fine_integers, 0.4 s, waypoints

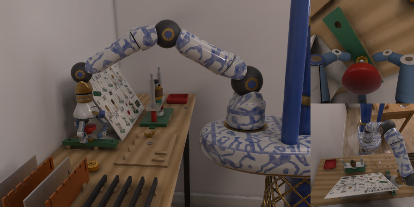R 636 129 837, 0 1 -100, 88 47 1, 55, tips 0 -36 133, 30 18 133, -31 18 132. Base. Camera 207 1108 1273, 17 -94 -29, -99 -16 -5
63570,12891,83746,16168,26922,113,5468,0,-3568,13312,3020,1759,13253,-3066,1769,13235,0,0,0

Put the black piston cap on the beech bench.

63591,12902,84449,16168,26920,114,5535,0,-3574,13737,3134,1791,13780,-3160,1813,13807,-7,5,-2
